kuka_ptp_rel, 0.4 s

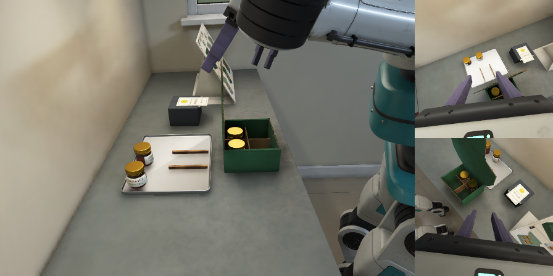R joints 68 58 -57 111 -88 78 -16, 477 -177 220, 21 45 -87, 90 -43 0, 45. L joints 106 42 -82 118 -103 96 83, 498 165 324, 53 6 -85, 16 -99 3, 72. Torso joints 388. Base. Camera 200 795 523, 39 -77 -51, -90 -43 -5

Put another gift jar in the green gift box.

L: PTP_REL {A1 -7.23, A2 0.80, A3 -2.73, A4 -13.47, A5 -6.48, A6 -10.93, A7 -14.79}
